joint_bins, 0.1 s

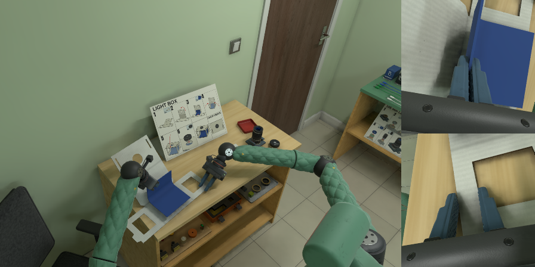R joints 73 40 -73 102 -65 64 -51, 749 -6 15, -18 74 -65, 97 24 0, 27. L joints 69 49 -51 102 -84 84 -27, 812 219 110, 14 -55 -83, -97 -25 1, 2. Torso joints 453. Base. Camera -107 644 1285, 62 -44 -65, -55 -84 5

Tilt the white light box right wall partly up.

128 128 128 128 128 128 128 47 128 128 128 128 128 128 128 0 128 128 128 128
